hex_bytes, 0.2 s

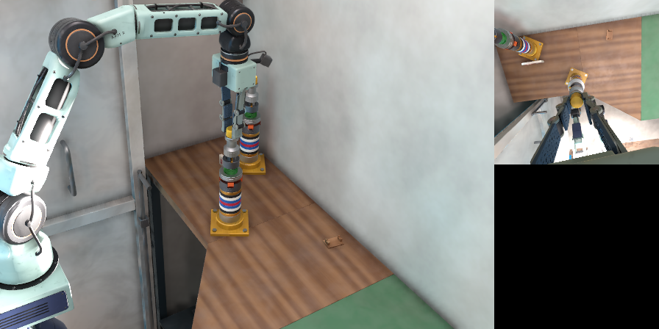R -8 777 1268, 0 100 0, 62 0 -78, 28. Base. Camera 1092, 2 57 82, 100 -4 0

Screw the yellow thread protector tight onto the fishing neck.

80C8018038037F9808D54800800800
